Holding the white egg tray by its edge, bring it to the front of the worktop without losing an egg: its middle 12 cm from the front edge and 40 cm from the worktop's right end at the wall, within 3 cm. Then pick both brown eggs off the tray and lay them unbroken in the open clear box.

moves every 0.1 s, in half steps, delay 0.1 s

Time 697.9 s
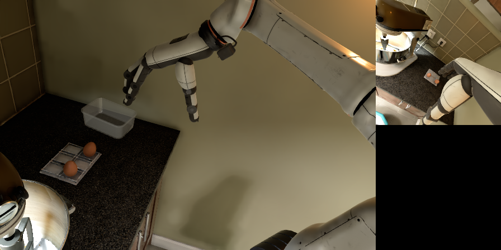C536 R497594391500600500402500521136t521485675i530648677m506649678r482650673l460647646e586552305

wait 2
Ri501500500m501500500r500485502l500497502
Ri503500500m502500500r501441491l502469509
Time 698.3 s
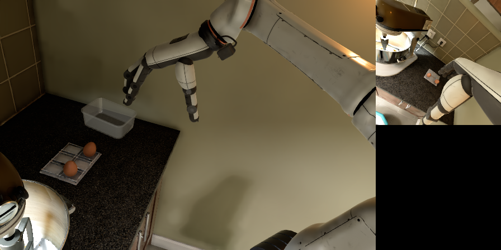C536 R497594391500600500402500521136t521485675i530648677m506649678r482647673l460646646e586552305

Rm503500500r502416458l509424494
Ri503501500r503429424l511414454
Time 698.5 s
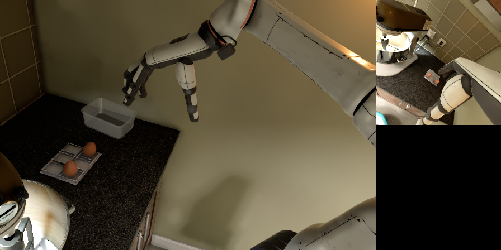C536 R497594391500600500402500521136t521485675i532648677m508649678r483589661l464609655e586552305

Rr501468434l507445436
Rr501494465l501486451
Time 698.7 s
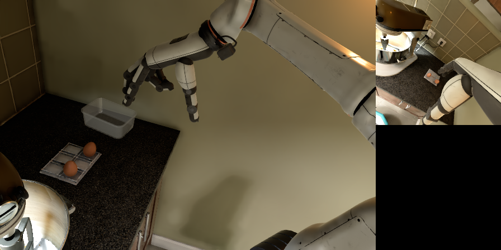C536 R497594391500600500402500521136t521484675i534649677m509649678r485556604l470554608e586552305

Rl499502478
Rr501500497l501501492
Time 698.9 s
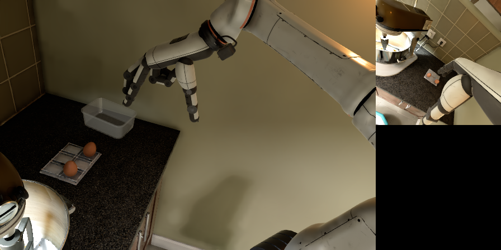C536 R497594391500600500402500521136t521484675i534648677m509649678r485556595l469555589e586552305

R494506501
R485514505i500501500l501500498
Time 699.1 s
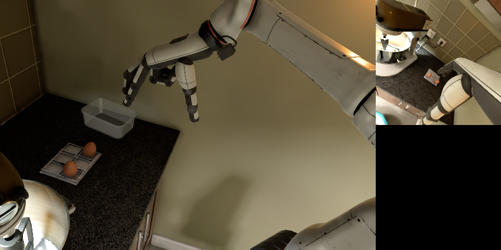C536 R496594391500600500402500521136t521484675i534648677m509649678r486557594l470555586e586552305

R472530508
R456544513l500500499
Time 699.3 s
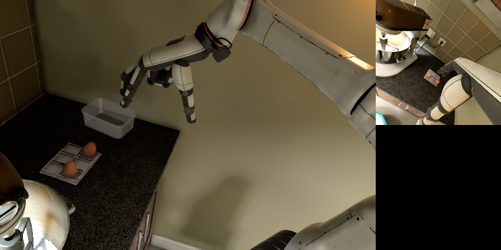C536 R493597392500600500402500521136t521484675i534648677m509649678r486557594l470555585e585551307

R444556514
R435562517502502502500
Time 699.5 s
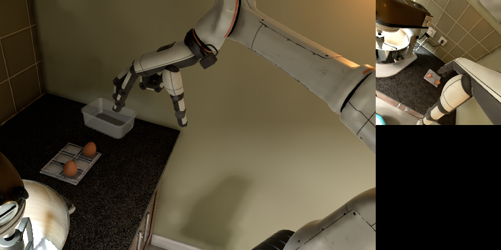C536 R487603393501600500402501521136t521484675i534649677m509649678r486557594l470555585e584550311

R433566518
R430570520502502502500
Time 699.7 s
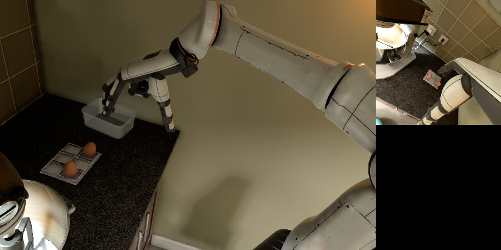C536 R480611395501600500402501521136t521484675i534649677m509649678r486557594l470555585e581550316

R430570520
R431568518501502504500
